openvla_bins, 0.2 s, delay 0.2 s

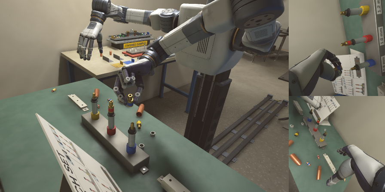R -227 -191 884, -7 88 48, -32 43 -84, 96, tips 15 -12 123, 21 106 124, 4 106 125, -13 107 122, -28 104 102. L -45 12 591, 4 88 -48, 99 2 12, 13, tips 15 -31 124, 24 -58 126, 6 -60 125, -10 -42 56, -22 -41 51. Base. Camera 502, 7 -88 -48

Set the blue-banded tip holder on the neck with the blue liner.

128 128 128 128 128 128 255 128 128 128 128 128 128 128 128 128 128 128 128 128 128 128 128 144 133 108 141 135 0 128 128 128 128 128 128 128 128 128 128 128 128 128 128 128 128 128 128
